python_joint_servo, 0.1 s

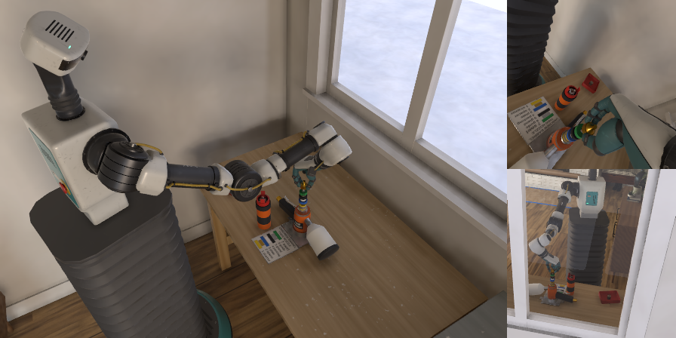R joints 52 16 48 47 -108 -95, 554 -285 254, -1 0 -100, -7 100 0, 17, tips 15 30 124, 24 61 125, 6 63 125, -10 43 56, -22 41 51. Torso joints 454. Base. Camera -222 -911 1213, 49 56 -66, 72 -69 -5
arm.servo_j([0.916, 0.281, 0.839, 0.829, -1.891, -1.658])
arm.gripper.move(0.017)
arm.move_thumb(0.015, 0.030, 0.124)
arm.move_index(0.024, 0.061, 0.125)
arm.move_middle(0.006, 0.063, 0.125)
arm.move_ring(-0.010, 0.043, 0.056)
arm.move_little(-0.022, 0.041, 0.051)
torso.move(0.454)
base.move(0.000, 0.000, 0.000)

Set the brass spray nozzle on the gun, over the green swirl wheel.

arm.servo_j([0.905, 0.284, 0.858, 0.836, -1.891, -1.654])
arm.gripper.move(0.002)
arm.move_thumb(0.015, 0.044, 0.120)
arm.move_index(0.023, 0.055, 0.123)
arm.move_middle(0.006, 0.055, 0.122)
arm.move_little(-0.021, 0.041, 0.051)
